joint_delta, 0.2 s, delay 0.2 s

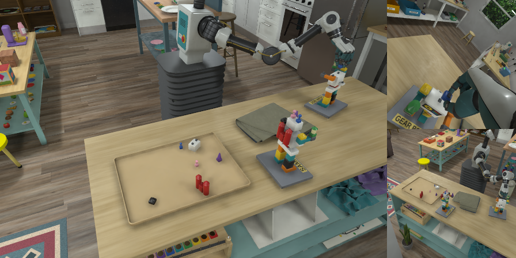R joints 68 40 65 -6 -102 37, 522 -637 258, 2 -2 -100, 33 -95 2, 7, tips 16 33 124, 16 65 125, 7 45 63, -10 43 56, -22 42 51. Torso joints 262. Base. Camera -637 -1500 833, 30 73 -62, 92 -39 -1

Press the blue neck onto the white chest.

R479505510514505506493t502513496i502487496m500500500r500500500l501499501 B500500500
